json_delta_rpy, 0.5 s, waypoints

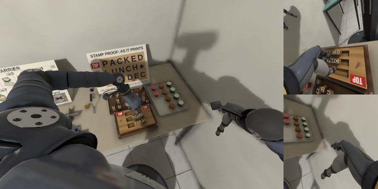R 458 -146 261, 0 0 -100, 100 0 0, 96, tips 15 -12 123, 21 106 124, 4 106 125, -13 107 122, -28 104 102. L 385 245 104, 0 0 -100, 16 99 0, 12, tips 15 -28 124, 15 -66 125, 6 -43 73, -10 -41 63, -21 -39 58. Base. Head 29 52. Camera 115 37 709, 53 30 -79, 49 -87 0

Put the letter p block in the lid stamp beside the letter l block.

{"right": {"position": {"x": 0.2, "y": -0.3, "z": -0.1}}, "left": {"position": {"x": 20.6, "y": 10.8, "z": 3.5}, "rotation": {"roll": -0.1, "pitch": 0.0, "yaw": 43.8}, "grip": 0.13, "thumb": {"thumb_x": 0.2, "thumb_y": -0.5, "thumb_z": 0.1}, "index": {"index_x": -0.2, "index_y": 0.3, "index_z": -0.1}, "middle": {"middle_x": -0.3, "middle_y": -0.3, "middle_z": 1.5}, "ring": {"ring_x": 0.0, "ring_y": 0.0, "ring_z": 2.7}, "little": {"little_x": 0.0, "little_y": 0.3, "little_z": 1.7}}}
